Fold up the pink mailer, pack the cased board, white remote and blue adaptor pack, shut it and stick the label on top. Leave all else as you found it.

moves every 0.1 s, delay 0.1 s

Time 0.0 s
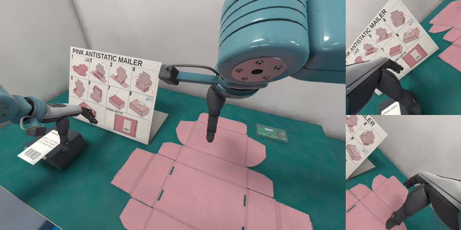C542 R523557313500600500532500595096t515488623i521606624m504606625e587511271 L426589330500600500468500405096t515512623i521394624m504394625e378578260 E519542

hold
R500497500e500504502 L500497500
R500490499e499505503 L500491499e500493500
R499482498e498502502 L500482499e500485500
R499476498501500500500e497498500 L500476499501500500500e499478500
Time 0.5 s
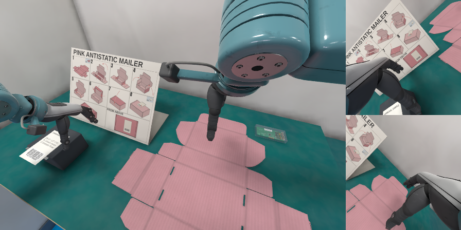C542 R524556314500600500532500595096t515488623i521606624m504606625e587515272 L427588330500600500468500405096t515512623i521394624m504394625e378579261 E519542

R500471499e496495499 L500471500e498474502
R501474500e496494498 L500473500e498474502
R500478501e496492498 L500478500e498476500
R500482501e496492498 L500482500e499479498
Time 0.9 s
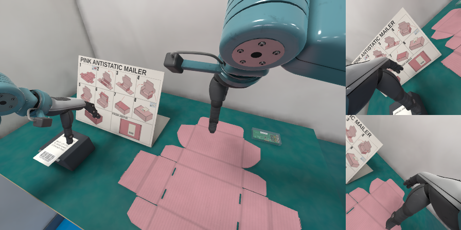C542 R525555318500600501532499595096t515488623i521606624m504606625e587522276 L428587334500600501468501405096t515512623i521394624m504394625e379578266 E519542

R500481501e495492498 L500481500e499478499
R500480500e495493498 L500480501e499477499
R500482500e495496498 L500482501e499478499
R500487501499500500500e495500499 L500486501499500500500e500481497
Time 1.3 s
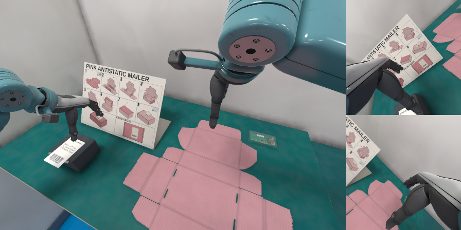C542 R526555322500600501532499595096t515488623i521606624m504606625e586528279 L429587338500600501468501405096t515512623i521394624m504394625e379578269 E519542

R501495502e495508501 Le501489498
Re498509501
hold
hold
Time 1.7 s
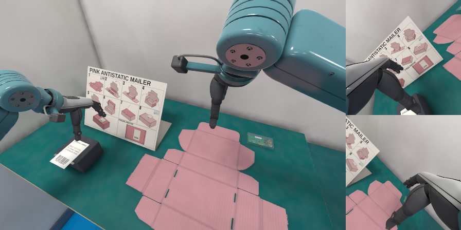C542 R527558324500600500532500595096t515488623i521606624m504606625e585535280 L430590340500600500468500405096t515512623i521394624m504394625e380577270 E519542

hold
hold
B498500500
B489502498
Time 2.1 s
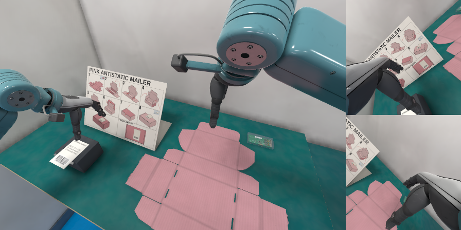C542 R527558324500600500532500595096t515488623i521606624m504606625e585535280 L430589340500600500468500405096t515512623i521394624m504394625e380577270 E519542

B477504495
B465506493
B454507492
B446508490
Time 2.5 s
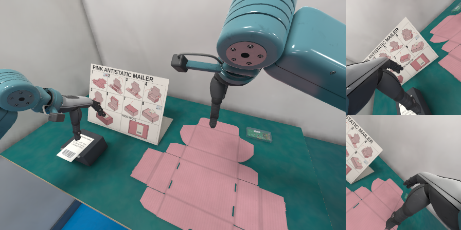C542 R527558324500600500532500595096t515488623i521606624m504606625e586535283 L430589340500600500468500405096t515512623i521394624m504394625e381577272 E519542

B441510489
B438511488
B438510488
B441509489
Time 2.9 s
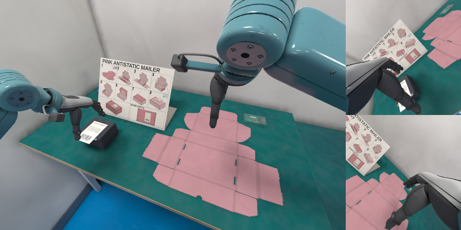C542 R527558324500600500532500595096t515488623i521606624m504606625e586535284 L430589340500600500468500405096t515512623i521394624m504394625e381577273 E519542

B447509490
B455508491
B465506493
B477503495
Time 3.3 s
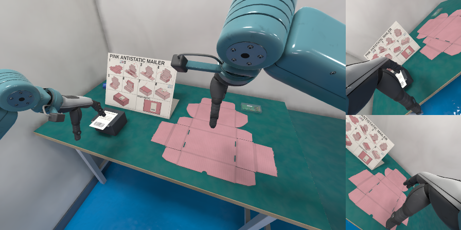C542 R527558324500600500532500595096t515488623i521606624m504606625e586535283 L430589340500600500468500405096t515512623i521394624m504394625e381577272 E519542

B489501498
R501501502
hold
hold
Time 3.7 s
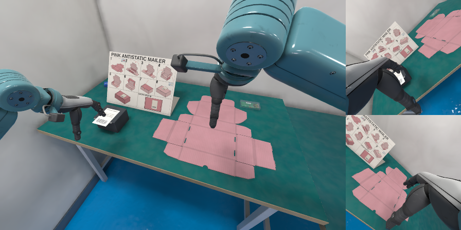C542 R527558324500600500532500595096t515488623i521606624m504606625e585534280 L430589340500600500468500405096t515512623i521394624m504394625e380577270 E519542

hold
hold
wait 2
E488504
E461511
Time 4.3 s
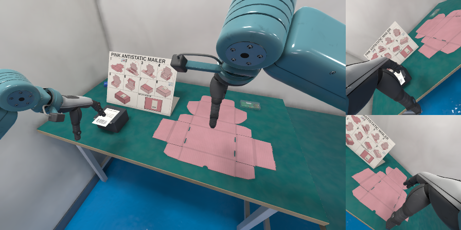C542 R527558324500600500532500595096t515488623i521606624m504606625e585534280 L430589340500600500468500405096t515512623i521394624m504394625e380577270 E519542

E428521
E402528
E395531
E409527
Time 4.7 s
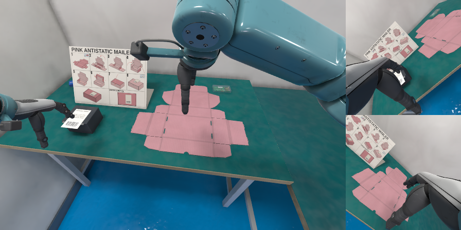C546 R503556328500600500508500600096t515488623i521606624m504606625e570533300 L405588320500600500492500400096t515512623i521394624m504394625e374576240 E505546

E440518
hold
hold
hold
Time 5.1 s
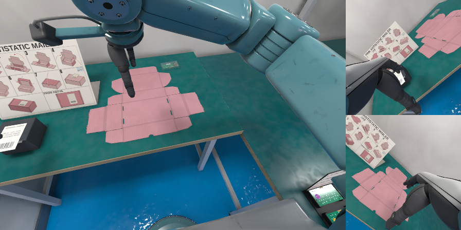C551 R473555326500600500476500597096t515488623i521606624m504606625e545531320 L382586287500600500524500403096t515512623i521394624m504394625e377574201 E486551

hold
hold
hold
R507513516503500501500t500502501i500498501m500498500e516496502 L509506518504500501500t500498501i500502501m500502500
R514526531505500501500t500504501i500497501e533494504 L518512536508500502500t500496501i500503501
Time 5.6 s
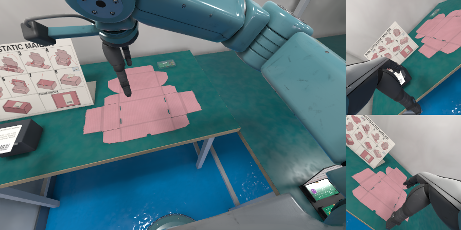C552 R472556328500600501475499597096t515488623i521605624m504606625e546531321 L382587288500600502525502403096t515512623i521395624m504394625e378574201 E486552

R518533540506500502500t500515504i500490503m500495501e536503504 L523515545510500503500t500485504i500510503m500505501
R518533539506500502500t500502501i500497501m500496500e531514503 L522515545510500502500t500498501i500503501m500504500e504516529
R517533538507500502500t500504500i500496500m500495500 L522516545510500502500t500496500i500504500m500505500e511524533
R517533538507500502500i500497499m500494500 L523516545509500502500i500503499m500506500e517527535
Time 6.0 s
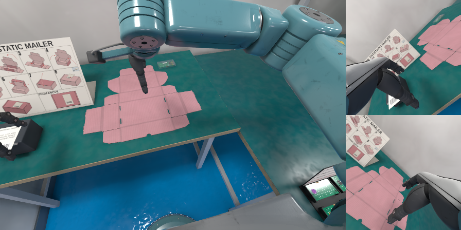C552 R478568342498600509475491596090t515496625i521599626m504602626e557532322 L390592304496599513525514404090t515504625i521401626m504399626e377576209 E486552

R517533539507500502500i500494499 L523515545509500502500i500506499
R517532539507500502500t500503500i500495499m500494500 L523516545509500502500t500497500i500505499m500507500
R517532538507500502500t500507499i500499499 L522517545508500502500t500493499i500501499m500504500
R517533538507500502500t500504500i500497500m500494500 L522517545508500502500t500496500i500503500m500506500
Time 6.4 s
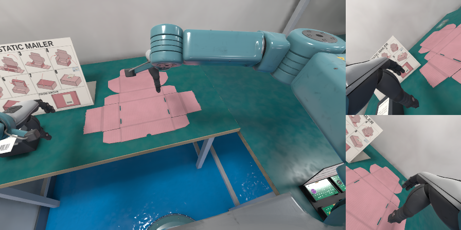C552 R485582359495598519475481595081t515498625i521593626m504595626e566541322 L399599324493597525525526407081t515502625i521407626m504405626e385587223 E486552

R517533538507499502500t500508500i500497500 L521517546508500502500t500492500i500503500m500505500
R517533538507500502500t500504500i500494500m500493500 L520518546507500502500t500496500i500506500m500507500
R517532539507500502500t500508500i500497500e508515496 L518518546507500502500t500492500i500503500
R516533539507500502500t500508500i500495500m500495500 L516519546507500501500t500492500i500505500m500505500
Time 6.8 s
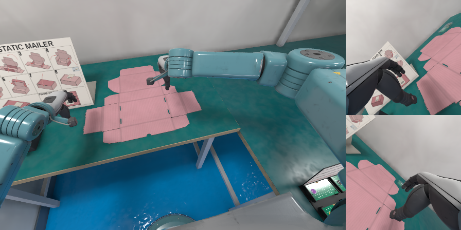C552 R492596375493596528476471593068t515506625i521588626m504589626e573550320 L407606343491594534524535410067t515494625i521412626m504412626e396594237 E486552

R516532539507500502500m500495500 L514519547506500501500i500504500m500505500
R517533538507500502500t500501500i500496500m500495500 L511520547505500501500t500499500m500505500
R517532538507500502500t500502500i500496500m500495500 L506521548505500501500t500498500i500504500m500504500
R516532538507500502500i500496500 L501522548505500501500t500501500i500501500m500501500
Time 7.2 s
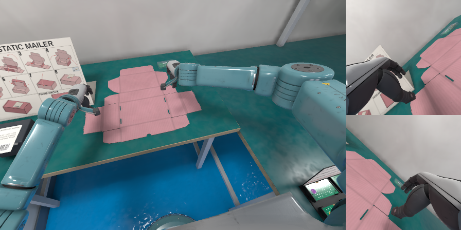C552 R499609392491592537476462589057t515512625i521584626m504583626e573557318 L412614363489590541523543413056t515488625i521416626m504418626e407596250 E486552

R515532539507500503500t500504499m500498499 L492522546504500501500t500490499i500506500m500503499
R515531537506500502500t501514498i500491499m500494499 L486522541t500500499i500502500m500501500
R510527523504500501500t500501500i500498500m500499500 L488520525t500495499i500505499m500503499
R503520508t500497500i500501500m500501500e486511497 L495518509t500504500i500499500m500499500
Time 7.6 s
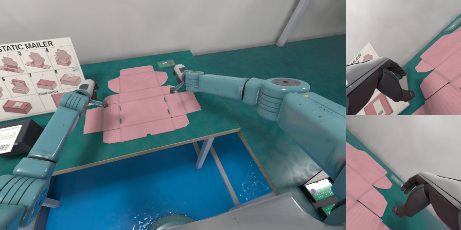C552 R506623407489589544477454586043t516520624i521577625m504578625e567566316 L409623381488589545523546414049t515484624i521420626m504420625e416590264 E486552

R499514500e491507498 L499515500i500499500
R499510500i500502500 L500511500
R500507501 L500509500
R499504501t500499500 L500506500
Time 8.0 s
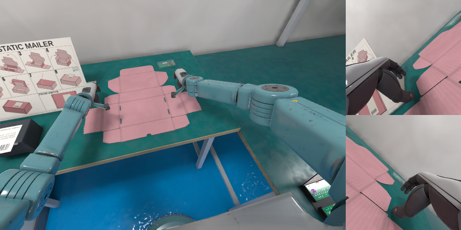C552 R506629408488588545477453585051t515514624i521580626m504580625e562569315 L408628382488588545523547415052t515487624i521420626m504419625e418589267 E486552

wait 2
R500501500
Lt499501500
Rt500499500
hold
R500501499
R499501495t500498500 L504501497
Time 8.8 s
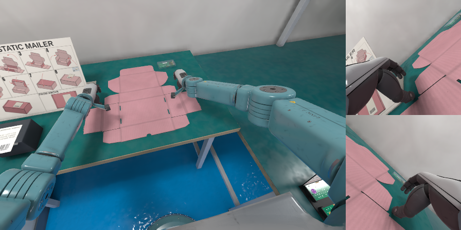C552 R506629408488588545477453585051t515514624i521580626m504580625e561570315 L408629382488589545523547415052t515486624i521420626m504419625e419589267 E486552

R498501491 L508501494t499502500
R498501487 L508501490t500502500
R498501485 L505501487
R499501482t500497501 L502501482t501503500
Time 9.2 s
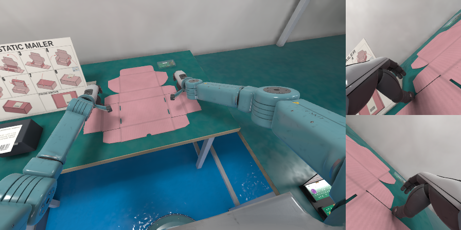C552 R505629405488588545477453585051t515515624i521580626m504580625e565571314 L411629379488588545523547415051t514486624i521420626m504419625e419591265 E486552

R499501478t500496501 L500501478
R499501473t501495501e518502496 L500501473e487513473
R499501470t501494500e518502495 L499502470t500505500
R498501468t502494500e518503494 L499502468
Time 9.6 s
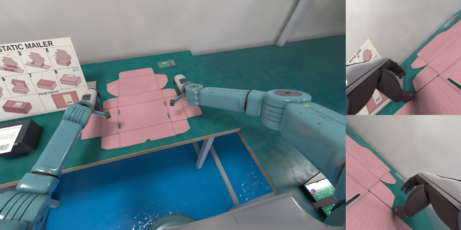C552 R505629396488588546477453585049t514516625i521580626m504580625e571572313 L411629371488588545523547415050t515485624i521420626m504419625e416597256 E486552

R498502468t502494500e516505494 L499502468t500506500
R499502468t502495500e514505493 L499502468
R499502468t502494500e513505493 L499502468t500506501
R499502467e512505493 L500502468t500507501
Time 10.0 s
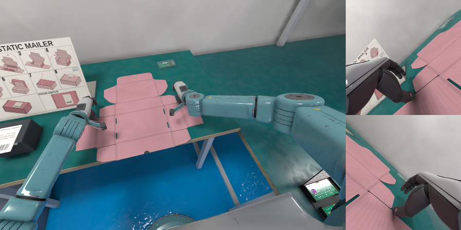C552 R505629383488588546477453585051t514515624i521580626m504580625e578573310 L411629358488588545523547415050t515485624i521420626m504419625e411601243 E486552

R498502467t502494500e510505493 L500502468500500500500
R498502468e509505493 L499503468t500507500
R498502468e508506493 L499503467t500507500
R499502467e507507493 L499503467
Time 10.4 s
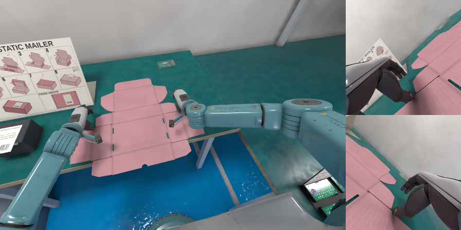C552 R505629370488588546477453585052t514514624i521580626m504580625e583575308 L411629345488588546523547415051t515485625i521420626m504419625e408604230 E486552

R499503469t503495500e506506494 L500503470t500508500
R499502480 L500503481
L500503492t500508500
Lt500508500
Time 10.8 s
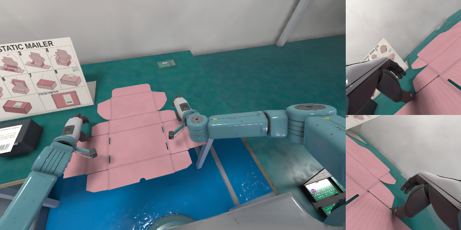C552 R504629359488588546477453585052t515513624i521580626m504580625e586577306 L410628334488588546523547415051t515486625i521420626m504419625e406604220 E486552

Rt503495500 Lt500509500
hold
R500502503 L498503503
R501502508500501500500 L495503509
R500503514 L493504514500501500500
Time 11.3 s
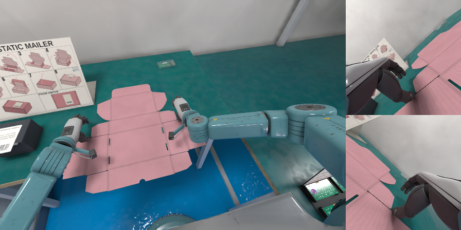C552 R504629359488588545477453585053t515512624i521580626m504580625e586577306 L410628334488588546523547415052t515487625i521420626m504419625e406604220 E486552

R497504518 L494504517
R494505515t500499500 L497505516
R493505508t499500501 L502506511t498500500
R493505503t499501501 L506506506500500500500t499498500
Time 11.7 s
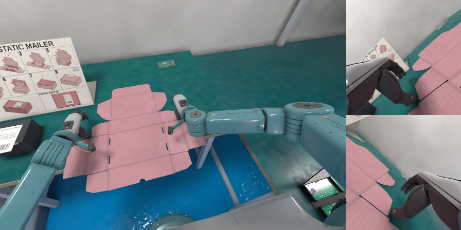C552 R503629364488588545478453586056t517510624i521580626m504580625e583576307 L408628339488588546522547415059t515493624i521420626m504419625e405603225 E486552

R492504501t500501501 L508506504t500497500
R491504501500500501500t501501500 L508505504t503497500
R492503500500499503500t503501500 L507503503501501498500t504498500
R494501500500498505500 L506501503502502496500t506498500
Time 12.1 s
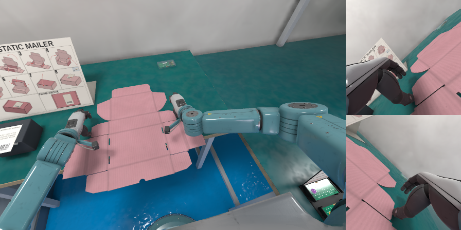C552 R501629364488589545478454586053t511512624i521580626m504580625e581577307 L411629341488589545522546414055t511489624i521420626m504419625e407604227 E486552

R495498500500497505500t508501501 L504498503502503495500t508498501
R496495500499497506500t510501501 L504495502502503494500t510497501
R496493500499497507500t512502501e506495500 L503492502502503493500t512497501
R497491499499497508500t513502500e507494500 L503491501503503492500t514497501
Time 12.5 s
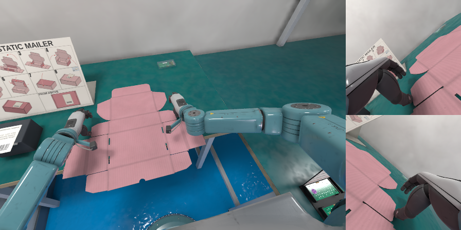C552 R500628364482588543477453585054t508512624i521580626m504580625e584577306 L411628340494588546522546414054t508489624i521420626m504419625e405602226 E486552

R497490499498497508500t515503500 L502491501503503492500t515497501
R497490499498496508500t516503500 L503491501502503492500t516497500
R495489500498496509500t516503500 L504489502503504491500t517497500
R498490500498495510500t516502500 L502490502503505490500t517497500
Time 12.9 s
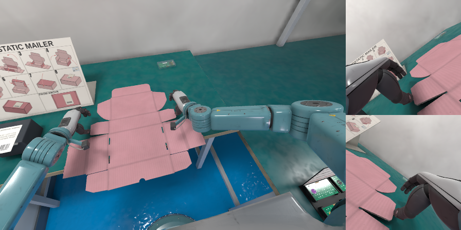C552 R501625364473587541477453585053t510513624i521580626m504580625e588574306 L411624341504587548522547414053t510487624i521420626m504419625e400599225 E486552

R504493502497495510500t517502500 L495494500503505490500t517497500
R510501503497495511500t516502500 L490502499503504489500t516497500
R511510504497495511500 L489511498503505489500
R508513503498496509500t506500500 L491512499502504491500
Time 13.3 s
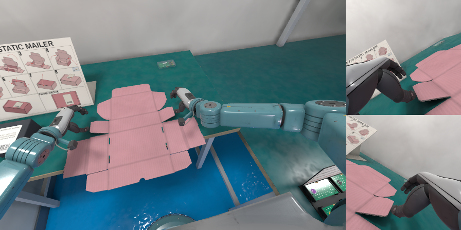C552 R503622365459584535477453585051t521515624i521580626m504580625e594572304 L409622340518584551521547414051t520486624i521420626m504419625e392594224 E486552

R503508502 L495507500t505500500
R500503500t502498501 L499502501501500498500
Rt501498501 Lt501502500
Rt499497501 Lt500502501
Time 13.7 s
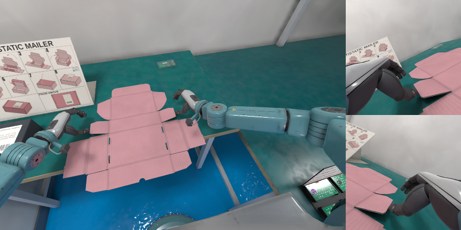C552 R505625365452581532477453585050t525515624i521580626m504580625e596574301 L407625340527582551522547414050t525484624i521420626m504419625e388590223 E486552

R499500500t498497500 L501500500t498502501
Rt497498500 Lt497502501
R499500500500500501500t496499500 Lt496502500
R499505502499498504500t494500500 L500505502501502496500t493501500
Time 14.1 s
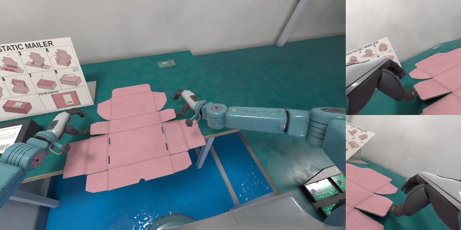C552 R505625365452581532478453585053t522512625i521580626m504580625e596575301 L407625340527581551522547414052t523487625i521420626m504419625e389591223 E486552

R498511503498496507500t494501499 L500512504502504492500t494500499
R494511502498496507500 L503511505502504492500
R489505499498497506500 L509504504502503495500
R486497497e493502503 L514496504501502497500t499500500
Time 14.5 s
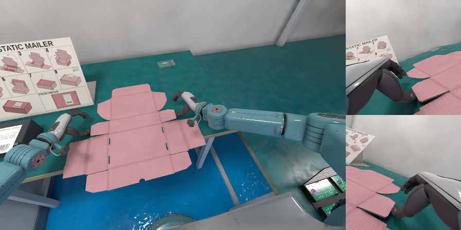C552 R503628366444578528478453585052t515513624i521580626m504580625e595578299 L408628341536578552522547414053t516487624i521420626m504419625e386587226 E486552

R483491495e493497507 L517491504
R478485494t508501501e492494510 L521485506t507499501
R474481492t513501502e490494511 L525482506t512499501
R468481491t516502503e485496512 L530483508t516498502
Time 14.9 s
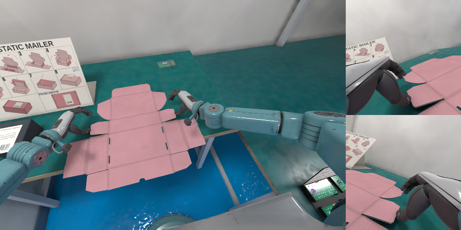C552 R499625365443577527478453585053t501512622i521580626m504580625e593577301 L412624342537577552521547414054t502488623i521420626m504419625e386588227 E486552

R463485489t523503503e480501511 L535487510t519497502
R459494489t527503503e475508509 L538497511500499497500t523498503
R457506490t530502504e471515506 L538509512t525500503
R463514495t524499501e470520502 L530511514t519502501
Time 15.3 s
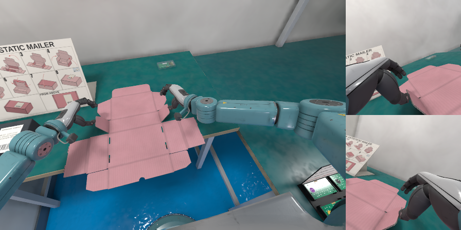C551 R488616362443578526476454585049t508517623i521580626m504580625e588573308 L423616345538578550520546414049t511483623i521420626m504419625e391593231 E486552

R473507492t512500500e476514499 L527507506t512501500
R479511492t508499499e479514497 L524512503t506502500
R482516496t500498500e482513496 L518516505t503502500
R488513498t497498500e488510497 L510514504t500502500
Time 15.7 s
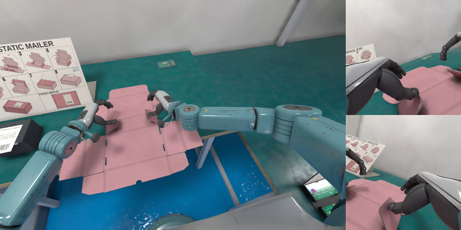C552 R476621359442577527478453586050t530516625i521580626m504580625e578580307 L435621348538576552522547414051t529485624i521420626m504419625e403601233 E486552

Rt495498500e495504498 L504505501t498502500
R505489501502502497500t494498500 L496489498499498504500t495502501
R512473504503505492500t493498500 L488473496498495509500t494502501
R518462505503507487500t492499500e508470517 L481462495497493513500t492502501
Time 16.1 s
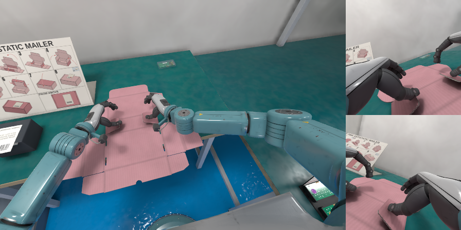C552 R473622358443577528478453585052t526514624i521580626m504580625e575581306 L438622349536577552522547415052t529486624i521420626m504419625e407602233 E486552

R520459504503508484500t493500500e506467518 L479459494496492515500t491501500
R515471502503506488500t494500500e503477512 L485470496497494511500t491499499
R507488500 L493487498499497505500
L499498500
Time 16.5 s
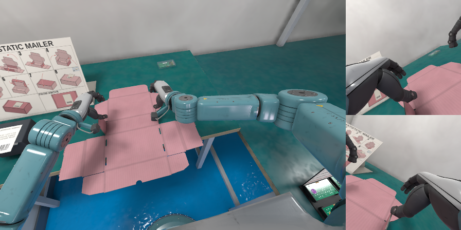C552 R481608360461584537478453585053t517513624i521580626m504580625e578570312 L430608346517585551522547415053t519488625i521420626m504419625e405601235 E486552

hold
hold
hold
hold
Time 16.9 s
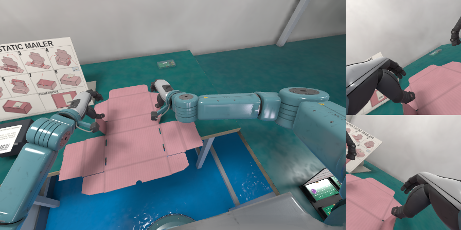C552 R482607360462585537478453585053t516513624i521580626m504580625e578569312 L429607346516585551522547415052t515487624i521420626m504419625e405601235 E486552

R499500501 L500501501
hold
hold
L501500500
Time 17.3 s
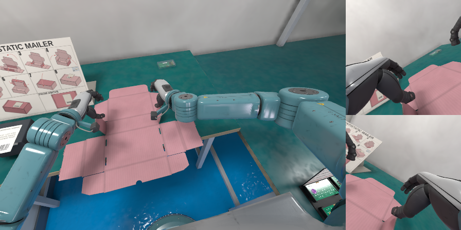C552 R481607360462585537478453585053t516513624i521580626m504580625e578569312 L429607347516585551522547415052t515487624i521420626m504419625e405601235 E486552

hold
hold
B498502500
B491510501
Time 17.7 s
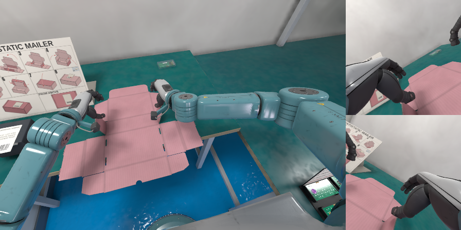C552 R481607360462585537478453585053t516513624i521580626m504580625e578569312 L429607347516585551522547415052t515487624i521420626m504419625e405601235 E486552

B480520501
L498499498500500500500 B471528501
B468531502
R500500500 B473526502
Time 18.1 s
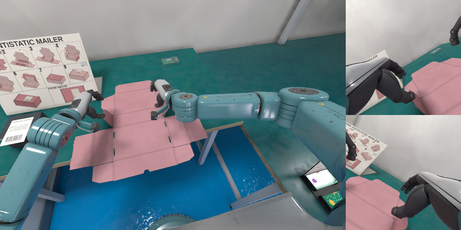C552 R481607360462585537478453585053t516513624i521580626m504580625e579569315 L429607347516585551522547415052t515487624i521420626m504419625e407601238 E486552

B484516501
L501501502
hold
hold
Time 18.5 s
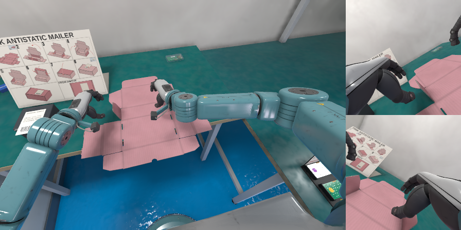C552 R481607360462585537478453585053t516513624i521580626m504580625e578570312 L429607347516585551522547415052t515487624i521420626m504419625e405601235 E486552

hold
hold
hold
hold
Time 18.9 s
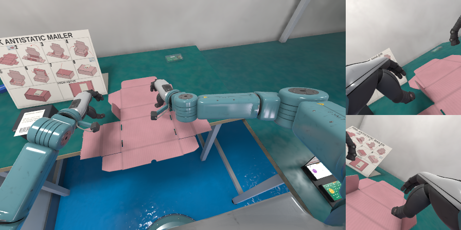C552 R481607360462585537478453585053t516513624i521580626m504580625e578569312 L429607347516585551522547415052t515487624i521420626m504419625e405601235 E486552

R500503497500493497500t500498500i500503500m500503500 L508502490501501502500t500499500i500501500m500501500
R500506494500486494500 L515504480502501505500i500501500m499500500
R500507493501483492500t500495500i500505500m500505500 L519505475503501506500t500495500i500503500m500501500
R500507493501483492500t500498500i500502500m500502500 L519504475503502506500t500499500i500501500
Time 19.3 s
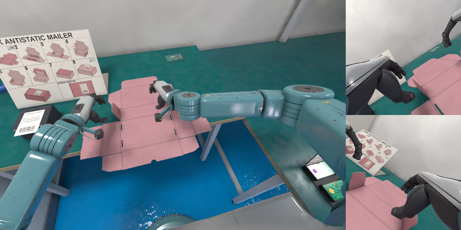C552 R481609359462587532465454582056t515511624i521583626m504583625e580568313 L433608341512584552519550415051t515486624i521420626m504420625e407602232 E486552

R499508493500483492500t500494500i500505500m500506500 L518505475503502506500
R499507493500483492500t500498500i500502500m500502500 L518506475503502506500
R500507494500483492500t500493500i500507500m500507500 L519506475503502507500
R500507494500483492500t500497500i500502500m500502500e498477508 L519505475503502507500
